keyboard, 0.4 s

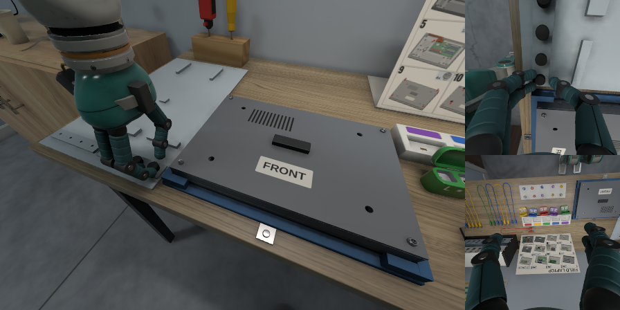R 468 -248 49, 0 100 0, -93 0 37, 126, tips 0 -75 146, 12 74 147, -12 74 147. L -133 216 180, -2 100 -4, 37 4 93, 19, tips 0 19 145, 12 -17 147, -12 -18 147. Base. Head 22 49. Camera 237, 0 75 66, 100 0 0

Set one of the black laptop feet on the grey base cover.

L> x13 thumb 0 -8 0 index 0 9 -1 middle 0 4 -1
